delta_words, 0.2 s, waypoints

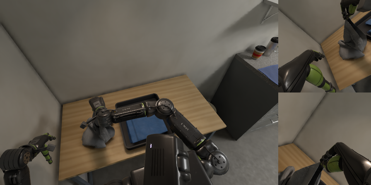R -295 714 525, -25 86 44, -44 -50 74, 0, tips 15 43 124, 22 50 126, 5 50 126, -12 47 122, -27 48 109. L -454 699 266, 0 100 0, 29 0 -96, 96, tips 15 12 123, 21 -106 124, 4 -106 125, -13 -107 122, -28 -104 102. Base. Camera 1029, -3 75 66, 100 4 0

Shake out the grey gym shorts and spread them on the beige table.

R up 41t506541473i496473485m500488493r500501500l500500500 L up 41 tipaway 0 B500500500
